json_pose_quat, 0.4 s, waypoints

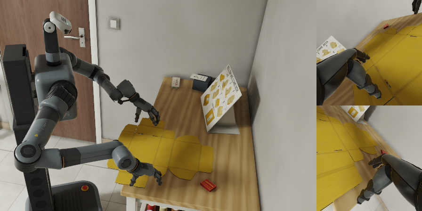R 369 -464 830, 2 9 -100, 100 4 2, 96, tips 17 -13 122, 29 105 124, 6 107 125, -18 107 121. L 494 -69 863, 13 -10 -99, -77 61 -16, 96, tips 17 13 122, 29 -106 123, 6 -107 125, -18 -107 121. Base. Camera 45 -1441 1870, 30 80 -53, 95 -32 6
{"right": {"position": [0.369, -0.464, 0.830], "rotation": [0.027, -0.693, -0.719, -0.039], "gripper": 0.096, "thumb": [0.017, -0.013, 0.122], "index": [0.029, 0.105, 0.124], "middle": [0.006, 0.107, 0.125], "ring": [-0.018, 0.107, 0.121]}, "left": {"position": [0.494, -0.069, 0.863], "rotation": [0.034, -0.434, 0.897, -0.074], "gripper": 0.096, "thumb": [0.017, 0.013, 0.122], "index": [0.029, -0.106, 0.123], "middle": [0.006, -0.107, 0.125], "ring": [-0.018, -0.107, 0.121]}, "base": [0.000, 0.000, 0.000]}

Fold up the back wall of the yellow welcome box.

{"right": {"position": [0.381, -0.501, 0.827], "rotation": [0.004, -0.543, -0.835, -0.092]}, "left": {"position": [0.485, -0.076, 0.866], "rotation": [0.041, -0.422, 0.901, -0.091]}}
